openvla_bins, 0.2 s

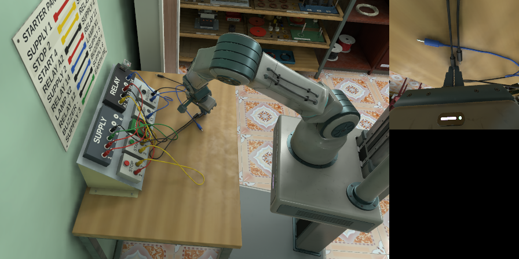R 39 -75 1197, 16 40 90, -75 -54 38, 2. Base. Camera 1692, 6 -64 -77

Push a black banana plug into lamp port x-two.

146 127 111 125 142 144 0 128 128 128
